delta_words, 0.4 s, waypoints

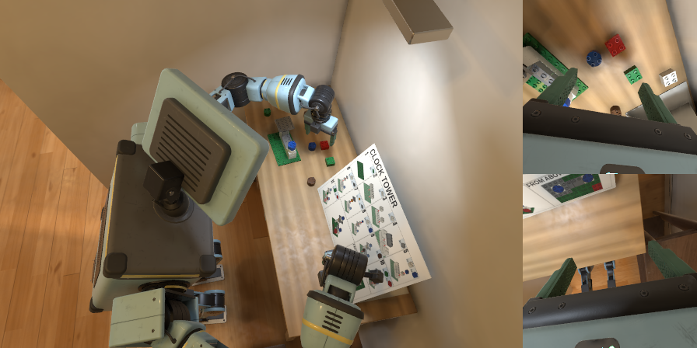R 164 912 176, 0 100 0, 13 0 -99, 110. L 195 1006 735, 10 99 1, 80 -8 -59, 94. Base. Camera 1116, -2 87 50, 100 3 0

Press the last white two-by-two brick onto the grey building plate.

R right 0 L right 68 down 24 near 39 tipaway 4 cw 25 tipright 3 B500500500
